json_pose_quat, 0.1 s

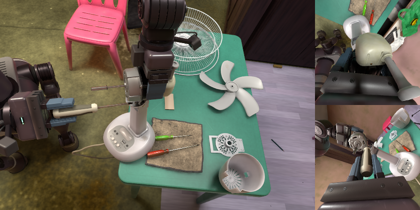R 519 324 1028, 21 98 -5, 62 -17 -76, 25. L 531 517 1054, 20 -14 -97, 96 -19 22, 74. Camera 788 368 1447, -42 30 -86, 43 90 10
{"right": {"position": [0.519, 0.324, 1.028], "rotation": [0.619, -0.702, -0.175, -0.305], "gripper": 0.025}, "left": {"position": [0.531, 0.517, 1.054], "rotation": [0.119, 0.770, 0.626, 0.032], "gripper": 0.074}}

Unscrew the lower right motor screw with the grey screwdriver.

{"right": {"position": [0.519, 0.325, 1.027], "rotation": [0.619, -0.701, -0.177, -0.306], "gripper": 0.000}, "left": {"position": [0.531, 0.516, 1.056], "rotation": [0.124, 0.769, 0.626, 0.024], "gripper": 0.065}}
